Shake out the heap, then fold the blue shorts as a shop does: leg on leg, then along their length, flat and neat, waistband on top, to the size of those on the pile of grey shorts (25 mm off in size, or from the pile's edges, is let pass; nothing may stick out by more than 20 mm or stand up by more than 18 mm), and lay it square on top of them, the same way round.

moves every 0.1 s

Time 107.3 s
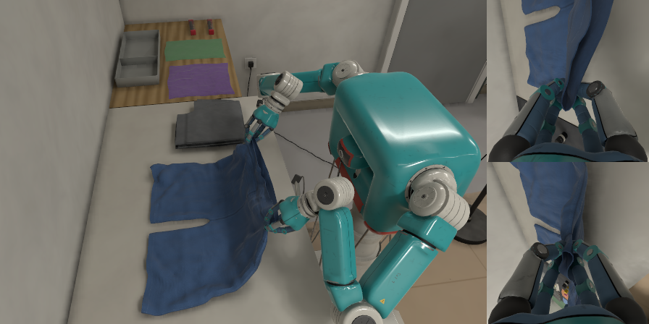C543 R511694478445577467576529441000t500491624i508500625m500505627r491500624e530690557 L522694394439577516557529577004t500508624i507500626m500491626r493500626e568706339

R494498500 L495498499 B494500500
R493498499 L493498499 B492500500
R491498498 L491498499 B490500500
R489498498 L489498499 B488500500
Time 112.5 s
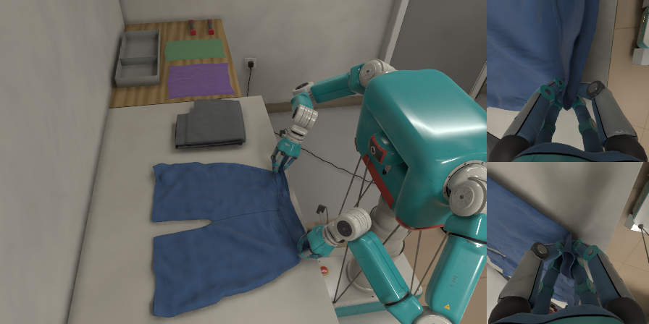C543 R536731482462587470580515442000t500491624i508500625m500505627r491500623e569708565 L548731398454587518561516578004t500508624i507500626m500491625r493500626e611714335

R501499500
hold
R501499500t500530476i458500459m500456457r537500465 Lt500470476i456500457m500540459r543500457
Rt500520484i469500473m500468472r528500477 Lt500480485i467500472m500530473r532500472
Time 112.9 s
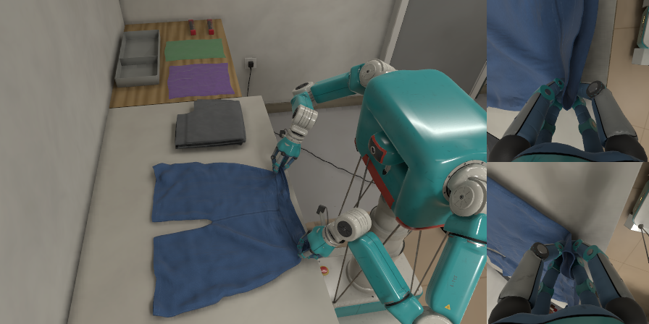C543 R536731482462587470580515442000t500491624i508500625m500505627r491500623e569708565 L548731398454587518561516578004t500508624i507500626m500491625r493500626e611714335

Rt500500495i495500492m500494491r504500493 Lt500501495i493500490m500505491r506500490
R500499500t500484499i516500498m500519497r485500499 Lt500517499i516500497m500485497r483500497
Rt500482500i520500498m500526498r482500500 Lt500519500i520500497m500482499r480500498
Rt500481502i522500500m500525498r481500502 Lt500519502i522500499m500481501r478500500
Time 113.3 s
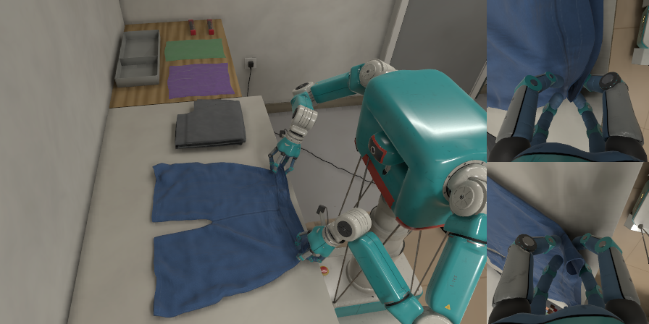C543 R536731482462587470580515442031t500477623i520500622m500521623r478500622e570708565 L548731398455587518561516578031t500524623i520500622m500479622r480500622e611714335

Rt500492501i511500501m500513499r490500501 Lt500508501i512500500m500490501r488500501
Rt500499500i503500501m500503500r497500501 Lt500501501i504500501m500497501r496500501
Rm500498501r501500500 Lt500498500m500501500r501500501
Rt500502500r502500500 Lm500501500
Li499500500
hold
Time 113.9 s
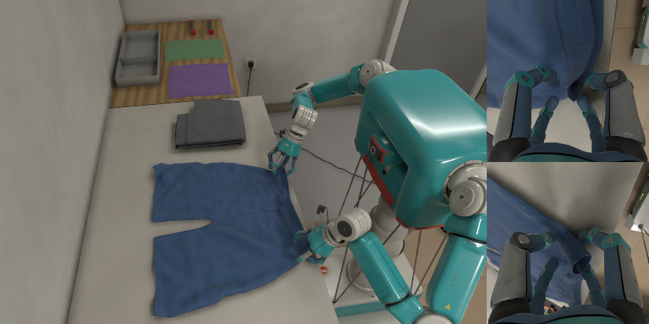C543 R536731482462587470580515442040t500473623i527500623m500527623r473500623e569708565 L548731398455587518561516578040t500527623i527500623m500473623r473500623e611714335

hold
R510495501t500496500i504500500m500504500r496500500 L509494501t500504500i504500500m500496500r496500500
R519490503t500490500i510500500m500510500r490500500 L518490503t500509500i509500500m500490500r490500500
R520486503i509500500 L520486503500500499500t500509500m500491500e502501500
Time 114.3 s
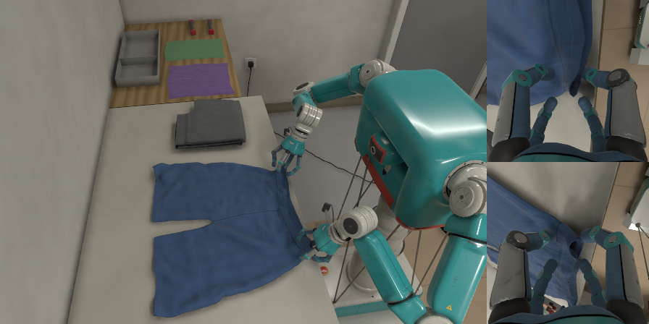C543 R541729483462587470580515442051t500467623i532500623m500532623r468500623e570708566 L553729399455587518561516578051t500533623i532500623m500468623r468500623e612714335

R516483502500500499500 L516483502501500498500e496498500
R510477501501500497500 L510477502501500496500e485485493
R506472501501500495500e482484493 L507472501500500495500e475470487
R504468500501499494500e476472497 L504469500500500494500e472461485
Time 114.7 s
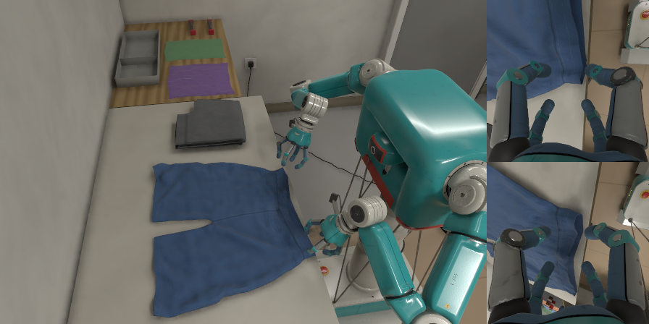C543 R545719483466589470581511442060t500463623i536500623m500536623r464500623e566704564 L557719399460589519562511578059t500536623i536500623m500464623r464500623e606707332

R502468501501500493500e475463500 L502469500501500494500e474459487
R497469500501500493500e477460501 L497469499501500493500e477461490
R491471499501500493500e481462500 L492471499501501492500e479463494
R488472498501500493500e484465499 L488473499501500492500e481465496
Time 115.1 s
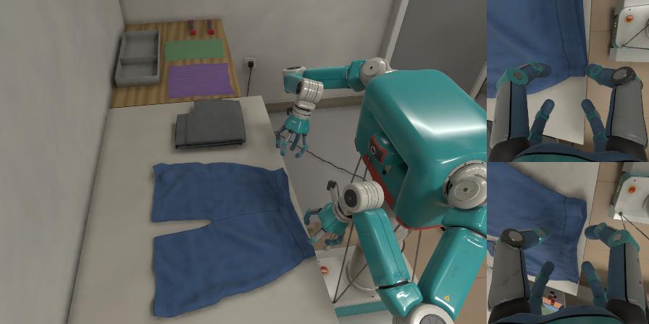C543 R543707483476593472581504442060t500463623i536500623m500536623r463500623e556688564 L555707399469593520563504578059t500536623i536500623m500464623r464500623e596691328

R486473498501500493500e487472496 L486474498501500493500e484467498
R485475497501500493500e489474496 L485475498501500494500e486474501
R485476497501500493500e491473497 L484476498501500494500e487476502
R485478498500500494500e492478496 L484478498501500494500e489475502
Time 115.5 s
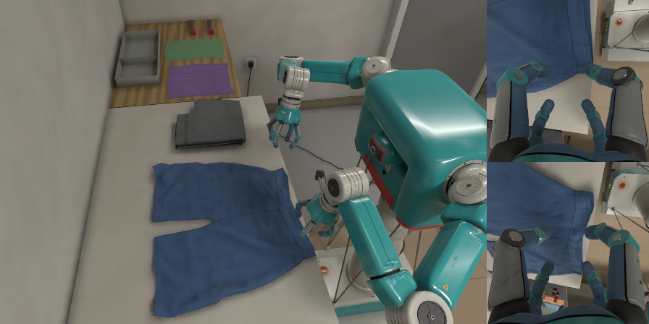C543 R536696482485595473581496442060t500463623i536500623m500536623r463500623e551675562 L548697398478595522563496578059t500536623i536500623m500464623r464500623e589678328

R486481498500500495500 L486480498501500495500e490480503
R491488499 L492488499
L498495500
L501499500500500500500
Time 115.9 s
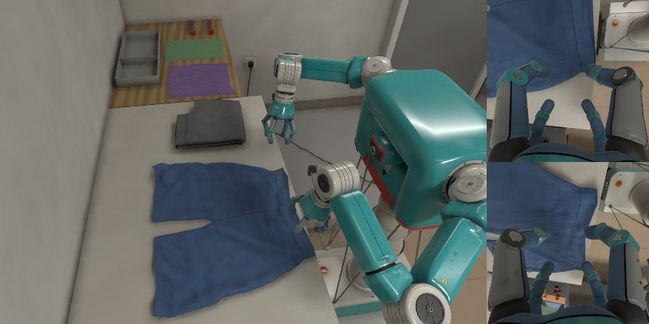C543 R533693482489596473581493442060t500463623i536500623m500536623r463500623e549672560 L545693398482596522562494578059t500536623i536500623m500464623r464500623e586673329

hold
hold
hold
hold
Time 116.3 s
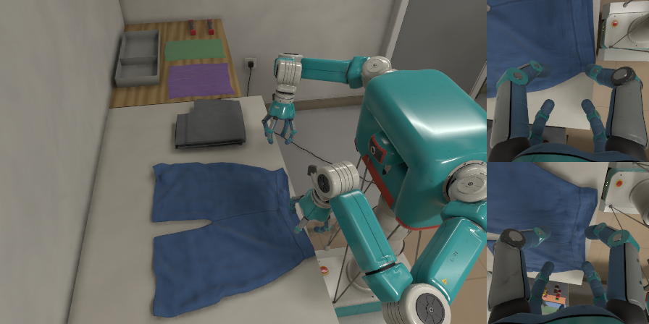C543 R533693482489596473581493442060t500463623i536500623m500536623r463500623e549672561 L545693398482596522562493578059t500536623i536500623m500464623r464500623e586673329

L501499500
hold
hold
L501499500
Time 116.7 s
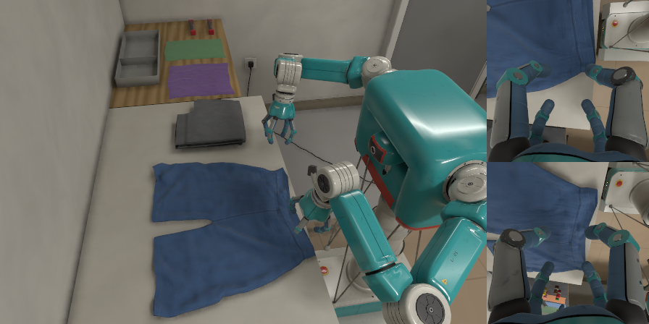C543 R533693482489596473581493442060t500463623i536500623m500536623r463500623e549672561 L545693398482596522562493578059t500536623i536500623m500464623r464500623e586673329

hold
B500500497
B500500488
B500500472
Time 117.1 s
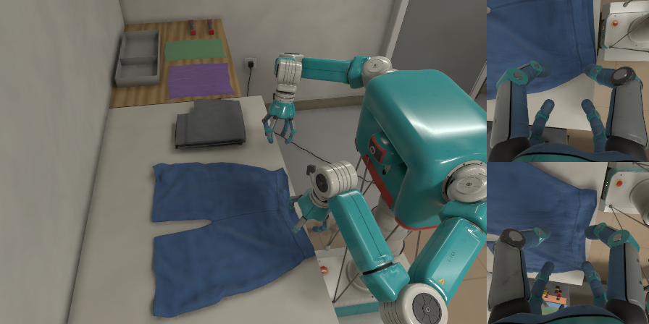C543 R533693483488596474580493441060t500463623i536500623m500536623r463500623e550672561 L543693399482596523564493577059t500536623i536500623m500464623r464500623e585673329

R502498501 L501498502 B500499458
B500498447
R500499501 B500496438
B500495430
